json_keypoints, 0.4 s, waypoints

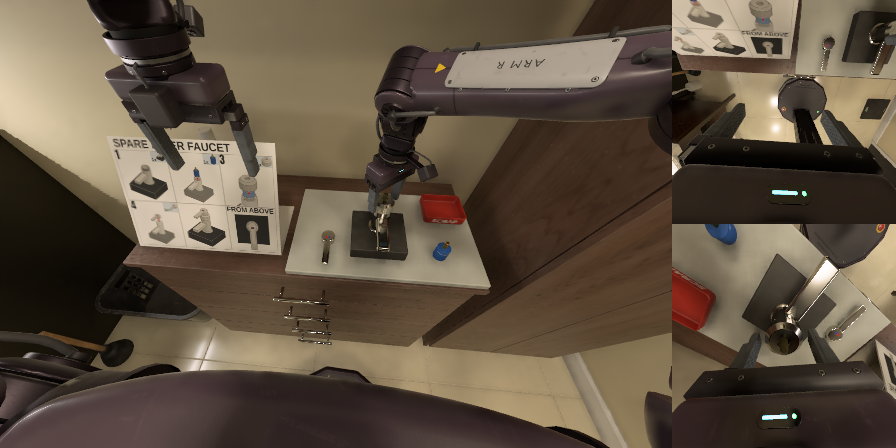R 538 -58 160, 0 0 -100, -68 73 0, 67. L 383 226 356, 0 0 -100, 0 -100 0, 110. Base. Camera 131 11 558, 62 8 -78, 13 -99 0
{"right": {"points": [538.3, -58.2, 279.7, 567.8, -90.0, 159.6, 508.2, -25.9, 159.8]}, "left": {"points": [383.8, 226.0, 476.1, 383.5, 160.8, 356.2, 383.5, 290.8, 356.0]}, "base": [0.0, 0.0, 0.000]}

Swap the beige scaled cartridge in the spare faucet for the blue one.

{"right": {"points": [537.3, -57.7, 274.5, 567.1, -89.4, 154.5, 507.4, -25.4, 154.6]}, "left": {"points": [382.9, 226.1, 476.3, 382.7, 160.9, 356.4, 382.7, 290.9, 356.2]}, "base": [0.1, -0.2, 0.000]}
